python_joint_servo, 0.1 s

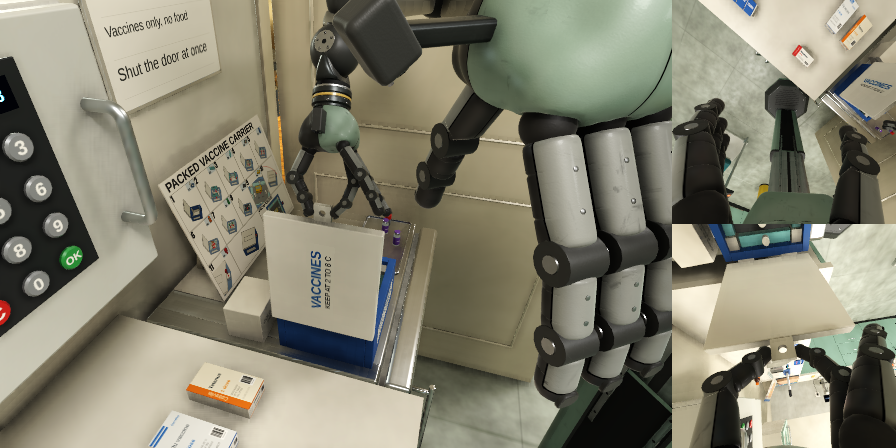R joints 94 94 -93 133 -59 15 -10, 407 -287 347, 24 52 -82, -82 56 11, 24, tips 0 -22 145, 23 91 139, 0 19 147, -23 89 140. L joints 133 23 -96 115 -83 40 -88, 406 62 526, 0 0 -100, 0 -100 0, 126, tips 0 76 145, 23 -74 147, 0 -74 147, -23 -74 147. Torso joints 937. Base. Camera 547 202 665, -26 -78 -57, -95 31 1
right.servo_j([1.633, 1.641, -1.615, 2.325, -1.025, 0.253, -0.174])
right.gripper.move(0.024)
right.move_thumb(0.000, -0.022, 0.145)
right.move_index(0.023, 0.091, 0.139)
right.move_middle(0.000, 0.019, 0.147)
right.move_ring(-0.023, 0.089, 0.140)
left.servo_j([2.315, 0.405, -1.676, 2.001, -1.456, 0.700, -1.541])
left.gripper.move(0.126)
left.move_thumb(0.000, 0.076, 0.145)
left.move_index(0.023, -0.074, 0.147)
left.move_middle(0.000, -0.074, 0.147)
left.move_ring(-0.023, -0.074, 0.147)
torso.move(0.937)
base.move(0.000, 0.000, 0.000)

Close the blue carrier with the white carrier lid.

right.servo_j([1.610, 1.757, -1.599, 2.307, -1.075, 0.313, -0.295])
right.gripper.move(0.009)
right.move_thumb(0.000, -0.017, 0.143)
right.move_middle(0.000, 0.009, 0.144)
right.move_ring(-0.023, 0.087, 0.141)
left.servo_j([2.314, 0.404, -1.678, 1.998, -1.457, 0.700, -1.544])
